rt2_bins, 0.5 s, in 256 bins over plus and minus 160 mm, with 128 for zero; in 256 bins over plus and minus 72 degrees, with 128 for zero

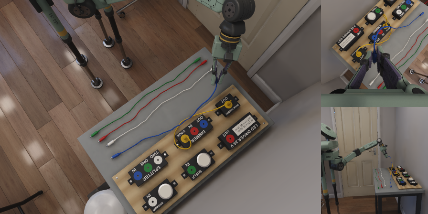R 849 197 224, 37 -39 -84, -74 -68 -1, 11. Base. Camera 983 -157 1011, -21 16 -96, 60 80 0

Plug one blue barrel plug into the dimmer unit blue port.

0 182 70 84 99 101 178 255 128 128 128
